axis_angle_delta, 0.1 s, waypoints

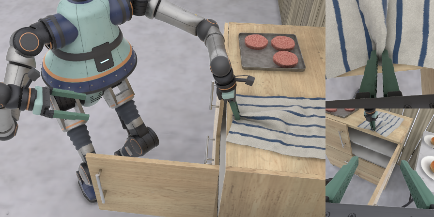R 414 -219 1055, 37 84 -41, 92 -39 2, 80. L 577 280 836, 26 23 -94, 69 -72 1, 7. Camera 1186 -494 1800, -58 42 -70, 60 80 -2

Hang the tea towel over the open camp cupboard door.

right position: 0.1 0.0 0.0
left position: -0.1 0.0 -0.4; rotation: 0.87 0.37 -0.32 0.5; gripper: 0.5
